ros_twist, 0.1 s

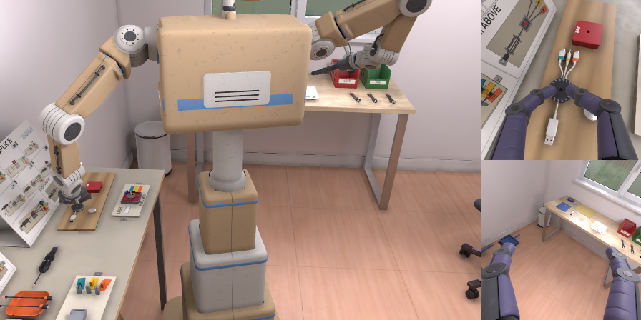R 268 -442 469, 88 23 -40, 34 -92 21, 126, tips 0 -74 146, 0 74 147. L 138 525 50, 66 7 -75, 10 -99 0, 13, tips 0 15 146, 0 -14 147. Base. Camera -1309 254 1001, 85 -19 -49, -21 -98 3

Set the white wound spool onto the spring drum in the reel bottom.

right_twist: {linear: {x: 0.000, y: 0.000, z: 0.000}, angular: {x: 0.00, y: 0.00, z: 0.00}}
right_gripper: {position: 0.126}
right_thumb: {thumb_x: 0.000, thumb_y: 0.000, thumb_z: 0.000}
right_index: {index_x: 0.000, index_y: 0.000, index_z: 0.000}
left_twist: {linear: {x: 0.000, y: 0.001, z: -0.006}, angular: {x: 0.00, y: 0.00, z: 0.00}}
left_gripper: {position: 0.013}
left_thumb: {thumb_x: 0.000, thumb_y: 0.000, thumb_z: 0.000}
left_index: {index_x: 0.000, index_y: 0.000, index_z: 0.000}
cmd_vel: {linear: {x: 0.000, y: 0.000}, angular: {z: 0.00}}
